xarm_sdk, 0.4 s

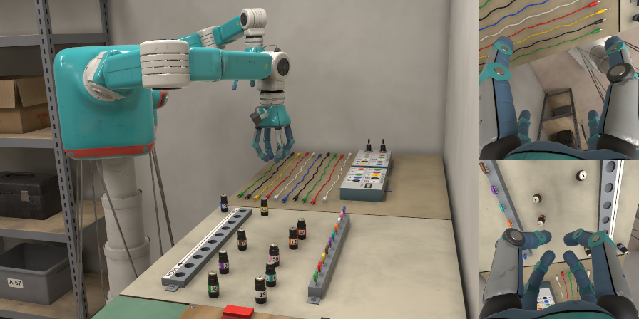R 412 -401 216, -1 0 -100, -16 99 0, 26, tips 0 -22 121, 17 0 120, 0 17 120, -17 0 120. L 459 108 341, 0 0 -100, 0 -100 0, 126, tips 0 73 123, 73 0 123, 0 -73 123, -73 0 123. Base. Camera 185 -1582 498, 12 97 -23, 99 -13 -5
right.set_servo_cartesian([411.6, -401.1, 216.2, -179.9, -0.7, -171.1])
right.set_gripper_position(172)
right.move_thumb(0.0, -21.9, 121.1)
right.move_index(17.0, 0.0, 120.4)
right.move_middle(0.0, 17.1, 120.4)
right.move_ring(-16.8, 0.0, 120.4)
left.set_servo_cartesian([458.8, 107.9, 341.4, 180.0, 0.1, 0.0])
left.set_gripper_position(850)
left.move_thumb(0.0, 72.7, 123.1)
left.move_index(72.8, 0.0, 123.1)
left.move_middle(0.0, -72.8, 123.1)
left.move_ring(-72.8, 0.0, 123.1)
base.move(0.0, 0.0, 0.0)

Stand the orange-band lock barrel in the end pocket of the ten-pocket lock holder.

right.set_servo_cartesian([427.0, -437.4, 163.8, -179.5, -0.7, -168.9])
right.set_gripper_position(237)
right.move_thumb(0.0, -24.0, 122.7)
right.move_index(24.5, 0.0, 122.6)
right.move_middle(0.0, 24.6, 122.6)
right.move_ring(-24.3, 0.0, 122.7)
left.set_servo_cartesian([458.7, 108.0, 341.5, 180.0, 0.0, 0.0])
